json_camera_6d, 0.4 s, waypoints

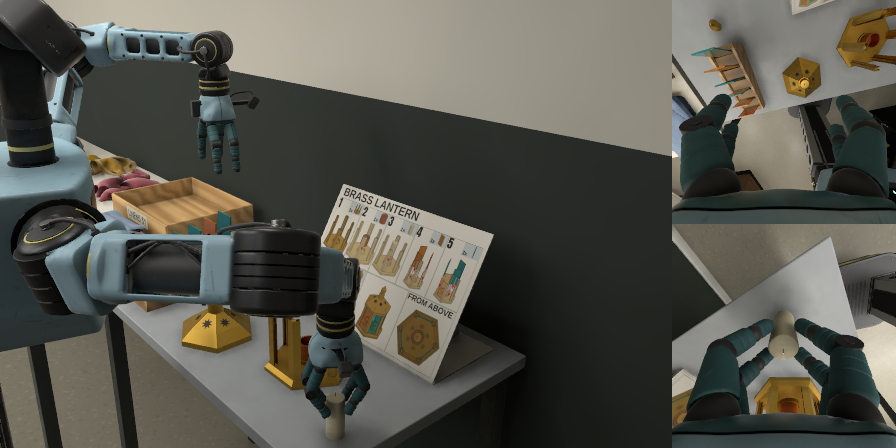R -1 288 1045, -1 93 36, -98 6 -18, 21, tips 18 -18 131, 19 19 131, -19 19 131, -19 -19 131. L -242 -134 1327, -1 94 35, 43 32 -84, 109, tips 19 62 131, 19 -63 131, -19 -63 131, -19 63 131. Base. Camera 704, 1 -94 -35
{"right": {"position": [-0.001, 0.288, 1.045], "rotation": [0.192, 0.350, -0.917, -0.981, 0.064, -0.181], "gripper": 0.021, "thumb": [0.018, -0.018, 0.131], "index": [0.019, 0.019, 0.131], "middle": [-0.019, 0.019, 0.131], "ring": [-0.019, -0.019, 0.131]}, "left": {"position": [-0.242, -0.134, 1.327], "rotation": [0.903, -0.145, 0.404, 0.429, 0.320, -0.844], "gripper": 0.109, "thumb": [0.019, 0.062, 0.131], "index": [0.019, -0.063, 0.131], "middle": [-0.019, -0.063, 0.131], "ring": [-0.019, 0.063, 0.131]}, "base": [0.000, 0.000, 0.000]}

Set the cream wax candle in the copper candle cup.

{"right": {"position": [-0.001, 0.289, 1.045], "rotation": [0.191, 0.349, -0.918, -0.982, 0.062, -0.181], "gripper": 0.003, "thumb": [0.018, -0.009, 0.131], "index": [0.019, 0.009, 0.131], "middle": [-0.019, 0.011, 0.131], "ring": [-0.019, -0.011, 0.131]}, "left": {"position": [-0.242, -0.134, 1.327], "rotation": [0.903, -0.144, 0.404, 0.429, 0.320, -0.845], "gripper": 0.073, "thumb": [0.019, 0.043, 0.131], "index": [0.019, -0.044, 0.131], "middle": [-0.019, -0.044, 0.131], "ring": [-0.019, 0.044, 0.131]}, "base": [0.000, 0.000, 0.000]}
